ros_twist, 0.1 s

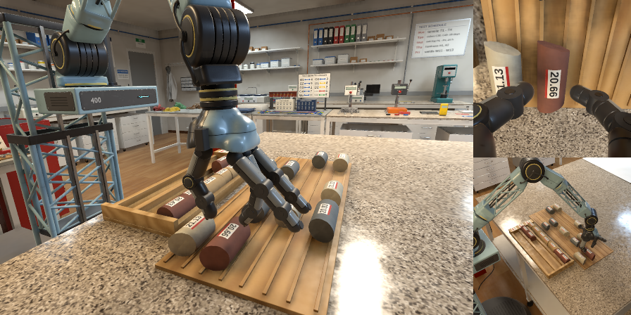R 738 -271 92, 4 -1 -100, 100 -1 4, 44, tips 0 -34 175, 30 125 157, 0 32 178, -30 124 157. Base. Camera 931 -636 301, -41 87 -27, 91 42 -3

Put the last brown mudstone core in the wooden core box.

twist: {linear: {x: 0.000, y: 0.000, z: 0.000}, angular: {x: 0.00, y: 0.00, z: 0.00}}
gripper: {position: 0.044}
thumb: {thumb_x: 0.000, thumb_y: 0.000, thumb_z: 0.000}
index: {index_x: 0.000, index_y: 0.000, index_z: 0.000}
middle: {middle_x: 0.000, middle_y: 0.000, middle_z: 0.000}
ring: {ring_x: 0.000, ring_y: 0.000, ring_z: 0.000}
cmd_vel: {linear: {x: 0.000, y: 0.000}, angular: {z: 0.00}}
